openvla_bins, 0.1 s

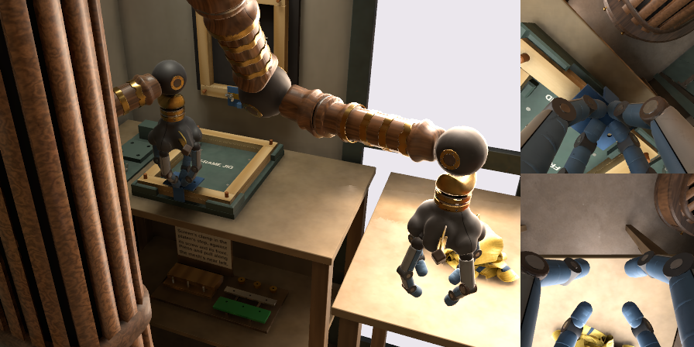R 330 204 1111, 1 85 52, -38 -48 79, 65, tips 0 -42 179, 42 0 179, 0 42 179, -42 0 179. L -211 14 1537, 1 85 53, -39 49 -78, 10, tips 0 14 178, 14 0 179, 0 -16 179, -16 0 179. Base. Camera 895, -1 -85 -52

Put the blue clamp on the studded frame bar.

128 128 128 128 128 128 85 128 128 128 128 128 128 128 128 128 128 128 128 128 130 129 128 128 128 0 128 128 128 128 128 128 128 128 128 128 128 128 128 128 128
